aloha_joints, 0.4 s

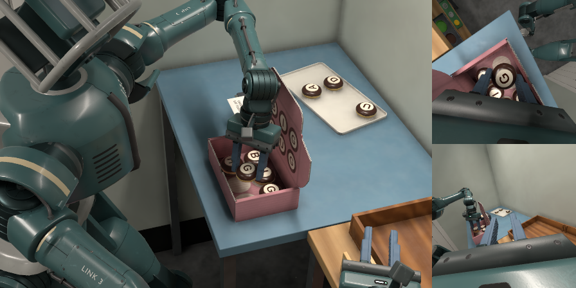R joints 76 26 -46 36 142 -89 100, 623 -150 1125, -2 100 0, 100 2 1, 28. L joints 102 60 -108 127 99 -71 -41, 346 181 914, -6 -22 -97, -97 26 1, 50. Torso joints 362. Base. Camera 541 -848 1877, -19 74 -65, 97 24 -1
[1.779, 1.045, -1.882, 2.209, 1.731, -1.235, -0.721, 0.46, 1.331, 0.454, -0.809, 0.635, 2.476, -1.560, 1.743, 0.25, 0.362, 0.000, 0.000, 0.000]

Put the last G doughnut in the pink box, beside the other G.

[1.722, 1.015, -1.957, 2.176, 1.648, -1.144, -0.726, 0.45, 1.331, 0.454, -0.809, 0.634, 2.476, -1.561, 1.742, 0.25, 0.362, 0.000, 0.000, 0.000]
